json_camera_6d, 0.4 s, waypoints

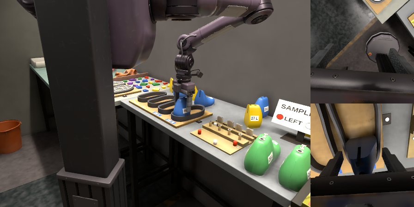R 127 14 985, 0 94 34, 52 29 -80, 78. L -397 -317 1137, 0 94 35, 97 8 -22, 110. Base. Camera 430, 0 -94 -35
{"right": {"position": [0.127, 0.014, 0.985], "rotation": [0.854, -0.182, 0.486, 0.519, 0.292, -0.803], "gripper": 0.078}, "left": {"position": [-0.397, -0.317, 1.137], "rotation": [0.233, -0.341, 0.911, 0.973, 0.079, -0.219], "gripper": 0.110}, "base": [0.000, 0.000, 0.000]}

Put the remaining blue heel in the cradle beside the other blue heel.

{"right": {"position": [0.154, -0.053, 0.964], "rotation": [1.000, -0.021, 0.003, 0.010, 0.358, -0.934], "gripper": 0.081}, "left": {"position": [-0.397, -0.317, 1.137], "rotation": [0.233, -0.342, 0.911, 0.973, 0.079, -0.219], "gripper": 0.110}, "base": [0.000, 0.000, 0.000]}
